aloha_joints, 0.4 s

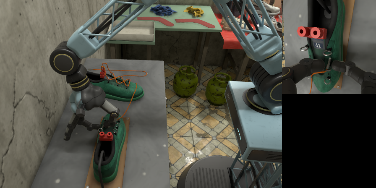R joints -8 35 7 93 8 68 6, 665 190 88, -31 12 -94, 95 10 -30, 13, tips 0 -21 158, 30 124 157, 0 16 160, -30 124 158. Torso joints 523. Camera 481 700 701, 7 -75 -65, -99 -10 1
[-0.136, 0.607, 0.121, 1.630, 0.134, 1.192, 0.098, 0.09, 0.000, -0.021, 0.158, 0.030, 0.124, 0.157, 0.000, 0.016, 0.160, -0.030, 0.124, 0.158, 0.523]

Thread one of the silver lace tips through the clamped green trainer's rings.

[-0.136, 0.607, 0.122, 1.630, 0.134, 1.192, 0.098, 0.00, 0.000, -0.015, 0.158, 0.030, 0.125, 0.157, 0.000, 0.008, 0.160, -0.030, 0.124, 0.157, 0.523]
